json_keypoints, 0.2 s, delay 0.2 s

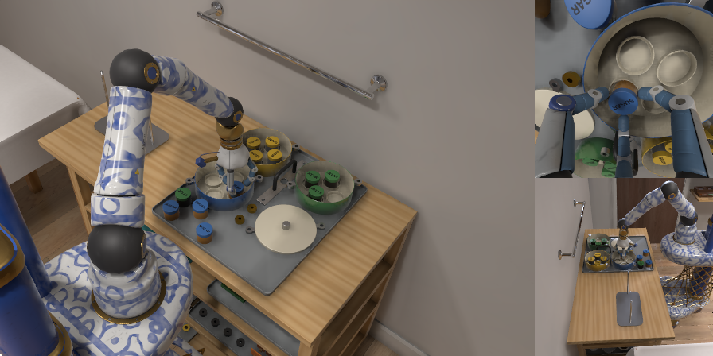R 503 77 50, 0 -11 -99, 86 50 -5, 49, tips 0 -33 146, 28 16 146, -28 16 146. Base. Camera -269 -582 1121, 57 41 -71, 62 -78 5
{"arm": {"points": [503.3, 89.7, 169.8, 473.9, 59.7, 52.3, 533.0, 94.2, 48.6], "thumb": [0.0, -32.8, 146.1], "index": [27.6, 15.8, 145.7], "middle": [-27.8, 16.4, 146.0]}, "base": [0.0, 0.0, 0.000]}

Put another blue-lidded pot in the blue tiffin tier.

{"arm": {"points": [475.8, 81.1, 205.3, 445.3, 52.6, 87.3, 506.7, 88.6, 84.2], "thumb": [0.0, -33.9, 146.1], "index": [28.7, 16.3, 146.6], "middle": [-29.3, 16.6, 147.0]}, "base": [0.1, -0.2, 0.000]}
